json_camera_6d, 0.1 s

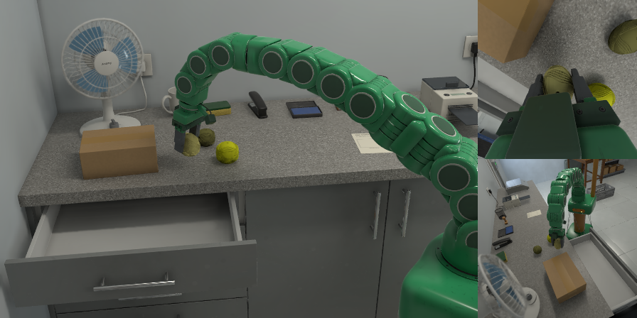R -158 -46 1712, -15 82 56, 58 -38 72, 54. Camera 1716, -3 -89 -45
{"arm": {"position": [-0.158, -0.046, 1.712], "rotation": [-0.800, -0.431, 0.418, 0.582, -0.382, 0.718], "gripper": 0.054}}

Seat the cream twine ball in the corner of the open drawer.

{"arm": {"position": [-0.144, -0.022, 1.666], "rotation": [-0.801, -0.384, 0.459, 0.589, -0.373, 0.717], "gripper": 0.049}}
